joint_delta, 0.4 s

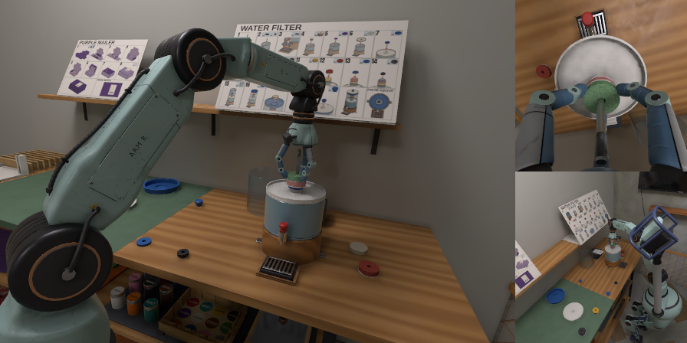R joints 28 24 66 5 82 -76, 489 -243 249, -2 1 -100, 67 74 -1, 48, tips 0 -32 146, 28 17 146, -28 17 146. Torso joints 165. Base. Camera -274 -387 484, 90 32 -29, 34 -94 5

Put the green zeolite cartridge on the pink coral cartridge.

R500500500500500500505t500496500i503502500m497502500 B500500500
